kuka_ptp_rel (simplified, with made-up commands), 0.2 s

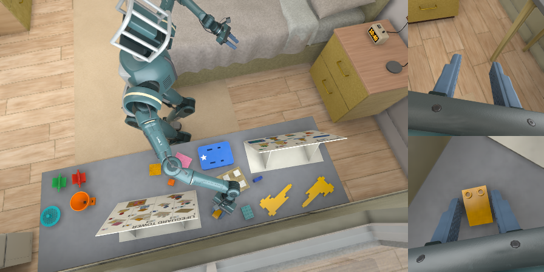R joints 67 58 -78 52 -128 91 115, 443 -647 22, -29 -52 -81, -87 48 0, 40. L joints 71 92 -78 133 -134 40 51, 462 319 178, 80 -17 -57, -20 -98 1, 39. Torso joints 294. Base. Camera 403 -700 1256, -6 36 -93, 99 11 -2

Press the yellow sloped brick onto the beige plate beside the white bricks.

R: GRIP(17.4)
